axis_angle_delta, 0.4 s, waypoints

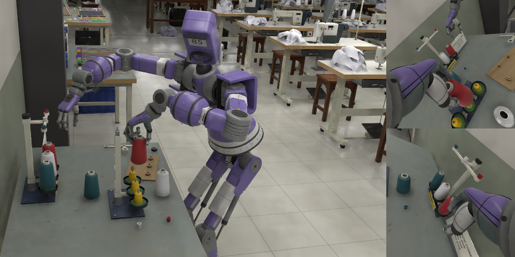R 610 -250 222, 0 0 -100, 89 45 0, 42, tips 15 18 124, 23 75 126, 7 75 125, -10 40 66. L 457 122 268, -1 1 -100, -70 72 1, 43, tips 15 -15 124, 24 -74 125, 7 -74 125, -10 -43 56. Base. Camera 1189 1596 985, -52 -77 -37, -84 53 6

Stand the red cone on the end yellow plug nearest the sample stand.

right position: 0.0 0.0 0.0; gripper: 4.3; thumb: 0.0 0.0 0.0; index: 0.0 -0.1 0.0; middle: 0.0 0.0 0.0; ring: 0.0 0.0 0.0
left position: 0.8 -5.8 -4.4; rotation: -0.06 -0.09 -0.99 2.6; gripper: 2.9; thumb: 0.2 -2.3 -0.4; index: -0.2 1.2 -0.3; middle: 0.0 1.1 -0.3; ring: 0.0 0.0 0.0
base: 0.0 0.0 0.0
